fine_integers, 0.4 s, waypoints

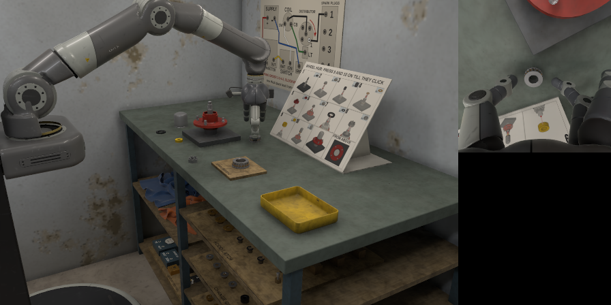R 773 16 38, 0 0 -100, 56 83 0, 68, tips 0 -47 176, 30 124 158, 0 45 178, -30 123 158. Base. Camera -48 -1168 484, 48 80 -35, 85 -52 -1
77305,1647,3823,-9108,-30032,21,6797,0,-4654,17604,3034,12366,15775,0,4473,17819,-3034,12313,15847,0,0,0

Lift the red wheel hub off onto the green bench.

69739,8686,16166,-3550,-31206,-26,6906,0,-4691,17605,3034,12402,15742,0,4534,17817,-3034,12519,15642,-1,1,0
